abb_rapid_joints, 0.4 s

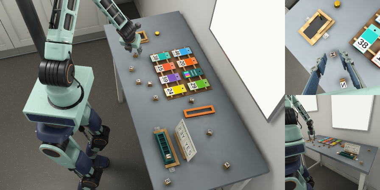R joints -90 47 -33 122 -71 -30 64, 241 466 61, 6 42 -91, 99 -15 0, 42. Torso joints 433. Base. Camera 448 -629 1199, -9 57 -82, 99 14 0
MoveAbsJ [-89.5,46.7,-33.1,121.7,-70.7,-29.7,64.2], vmax, fine, tool0;
g_MoveTo 42.1;
Set_torso [433.2];
Set_base [0.0,0.0,0.0];

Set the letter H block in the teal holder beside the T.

MoveAbsJ [-89.5,50.3,-32.2,120.7,-65.6,-30.3,60.8], vmax, fine, tool0;
Set_base [-0.2,0.0,0.0];
